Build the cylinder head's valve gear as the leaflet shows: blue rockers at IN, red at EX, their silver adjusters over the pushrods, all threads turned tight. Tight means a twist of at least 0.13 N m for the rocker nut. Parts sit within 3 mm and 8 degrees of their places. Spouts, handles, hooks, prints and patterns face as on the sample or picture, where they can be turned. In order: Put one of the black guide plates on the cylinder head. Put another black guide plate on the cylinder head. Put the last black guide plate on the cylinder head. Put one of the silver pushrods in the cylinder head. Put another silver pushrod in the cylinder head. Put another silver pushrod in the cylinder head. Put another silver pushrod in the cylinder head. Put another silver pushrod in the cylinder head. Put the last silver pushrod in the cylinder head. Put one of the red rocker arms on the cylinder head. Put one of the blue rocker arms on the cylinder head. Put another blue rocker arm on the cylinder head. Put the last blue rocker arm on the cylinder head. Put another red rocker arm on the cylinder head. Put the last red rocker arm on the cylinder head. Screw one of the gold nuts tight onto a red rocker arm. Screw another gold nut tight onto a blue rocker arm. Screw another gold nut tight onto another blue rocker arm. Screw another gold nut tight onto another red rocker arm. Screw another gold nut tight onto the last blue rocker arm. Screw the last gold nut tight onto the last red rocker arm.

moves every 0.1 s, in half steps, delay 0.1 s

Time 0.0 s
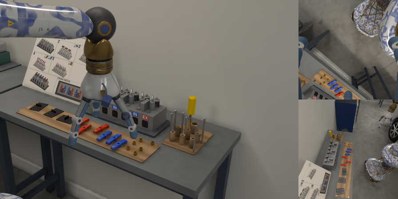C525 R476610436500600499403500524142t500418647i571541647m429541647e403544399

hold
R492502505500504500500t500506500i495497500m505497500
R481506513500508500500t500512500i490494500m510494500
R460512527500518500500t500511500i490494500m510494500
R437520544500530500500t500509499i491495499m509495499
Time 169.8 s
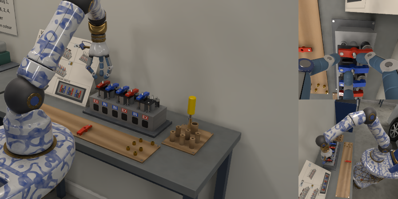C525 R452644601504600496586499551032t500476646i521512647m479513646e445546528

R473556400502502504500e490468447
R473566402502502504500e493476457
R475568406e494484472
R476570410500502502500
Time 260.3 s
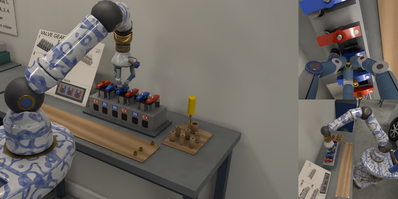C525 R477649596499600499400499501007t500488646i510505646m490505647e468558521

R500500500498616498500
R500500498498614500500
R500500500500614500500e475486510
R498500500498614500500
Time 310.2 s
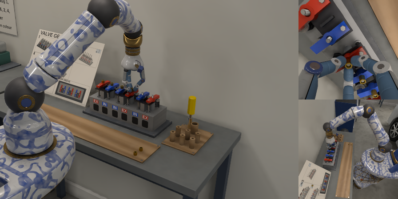C525 R488649590500600500405500532010t500488647i512507647m488507647e467555518

R498500500500612500500t500505497i492496496m507496496
R500500502500614500500t500509495i487493493m511493493
R500500500500614500500t500511494i486493492m512492492
R500498500500614500500
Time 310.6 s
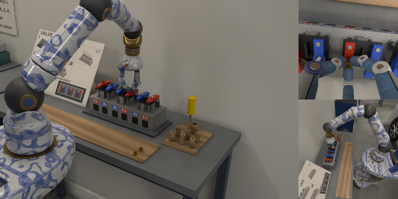C525 R488649590500600500463500593007t500488646i510506646m490506646e460552522

R500498500500614500500e479492513
R500498500500614500500i488493493
R500498500500612500500m512494493
R500498500500614500500
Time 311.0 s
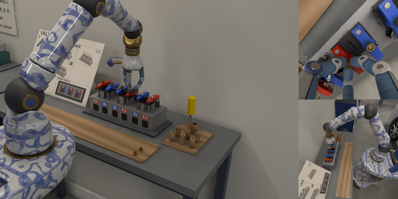C525 R488649590500600499547501588007t500489646i510506646m490506646e455550525

R500498500500616500500
R500498500500616500500
R500498500500614500500
R500498500500614500500
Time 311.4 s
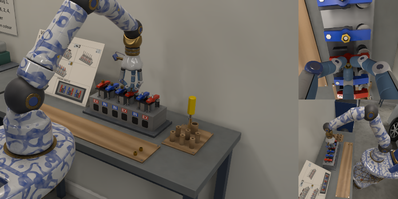C525 R488649590500600499598500518007t500489646i510506646m490506646e450549529

R500498500500612500500e483498513
R500498500500612500500
R500498500498612500500
R500498500498612500500
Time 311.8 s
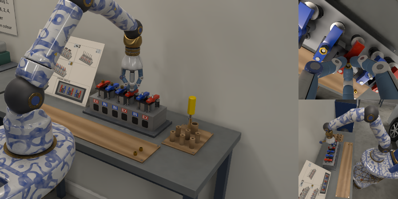C525 R488649590499600499578500437007t500489646i510506646m490506646e446548532

R500498500500614498500
R500498500500616498500
R500498500500614500500
R500498500500608500500
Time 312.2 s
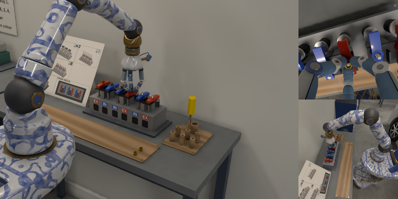C525 R488649590500600499501499400007t500489646i510506646m490506646e440549536

R500498500500596500500
R500498500500576500500e489502507
R500498500498544500500
hold
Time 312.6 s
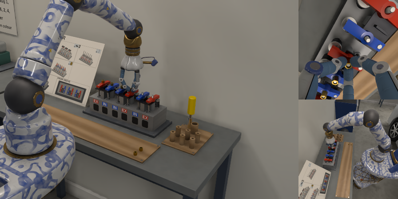C525 R488649589500600499447499415007t500489646i510506646m490506646e438549538

R500498500500502500500
hold
Rt500507497i491494495m509495495
R498498500500496500500t500502499i497498499m503498499
R500498500500490500500t500499500i501500500m499500500
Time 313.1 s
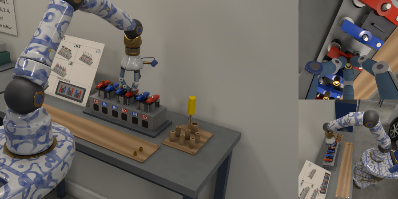C525 R488649589500600499446499416007t500489646i510506646m490506646e438549538

R500498500500466500500t500499500i501501500m499501500
R500500500500436500500t500498499i501501499m499501499
R500500498500412500500i502501499m498501499
R500500498500396500500t500498500
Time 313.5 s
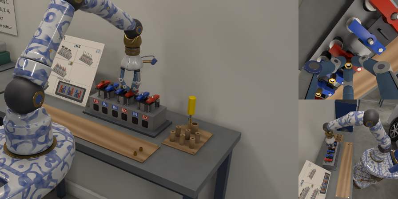C525 R488649590500600499479499402012t500486646i512508646m488507646e440549536

R500500500500388500500t500499500m499501500
R500500500500388500500m500500501
R500498500502388500500t500499500e525498480
R500498500500388502500i501500501m500500501
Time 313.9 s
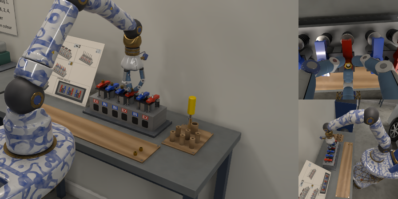C525 R488650590500600499560499420015t500485646i513508646m486508646e445548532

R500500500500388500500t500499501
R500500500500386500500m499501500
R500498498500386500500t500499501
R500500500500388502500
